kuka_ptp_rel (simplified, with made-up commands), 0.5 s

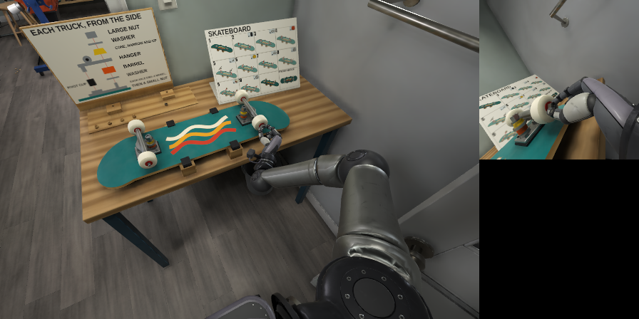R joints 71 54 62 88 -25 89 32, 589 -346 104, 100 -4 1, -4 -97 24, 2, tips 12 27 104, 13 48 105, 6 37 56, -8 34 51. Torso joints 790. Base. Head -25 52. Camera 119 -33 635, 56 -26 -79, -42 -91 0

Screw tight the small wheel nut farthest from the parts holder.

PTP_REL {A1 2.71, A2 10.56, A3 10.40, A4 10.98, A5 23.14, A6 -22.39, A7 19.47}
GRIP(0.0)
SET_thumb({thumb_x 1.0, thumb_y 0.1, thumb_z 0.0})
SET_middle({middle_x 0.1, middle_y 1.2, middle_z -3.5})
SET_ring({ring_x 0.0, ring_y 1.0, ring_z -2.0})
